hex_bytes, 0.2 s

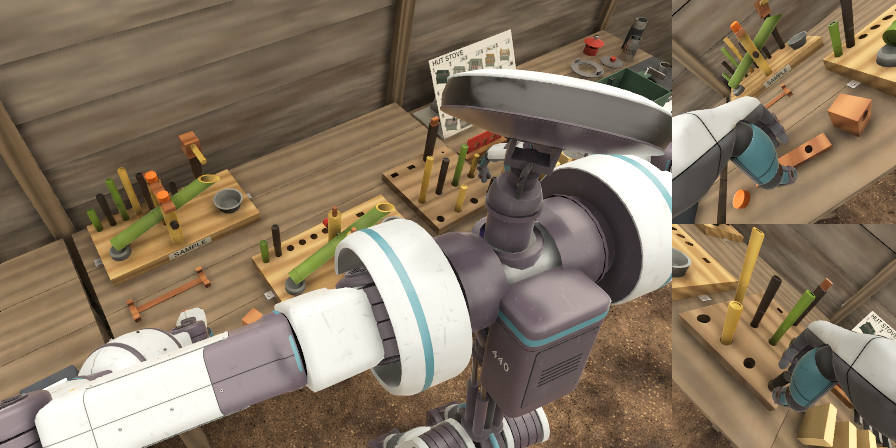R 508 1122 1150, 0 100 0, -75 0 66, 35, tips 21 30 153, 30 85 154, 6 86 155. L -314 1158 597, 0 100 1, 45 1 -89, 46, tips 21 -24 154, 30 -91 155, 6 -91 155. Base. Camera 1985, 1 76 65, 100 -1 0

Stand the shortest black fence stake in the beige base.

800800800800800800BB08028248058007F180C7FF7DB7FD8008008008008008009D0800800800800800800800800800800800800
